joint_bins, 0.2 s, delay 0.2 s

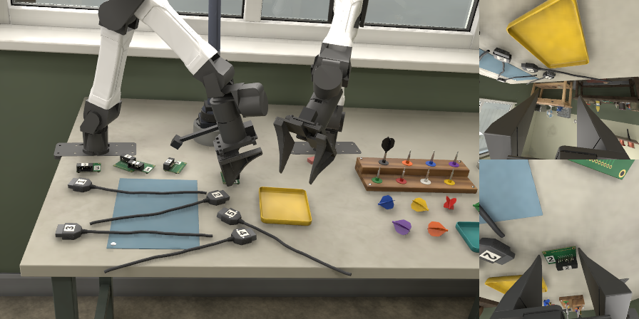R joints 62 13 115 34 82 -26, 215 10 814, 1 34 -94, -100 0 -1, 66. L joints 24 -15 133 16 77 -14, 360 135 901, 55 -49 -68, 68 73 2, 69. Camera 1352 -203 1500, -86 18 -49, 16 98 8

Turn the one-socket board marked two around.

128 128 128 128 128 128 149 128 128 128 128 128 128 235
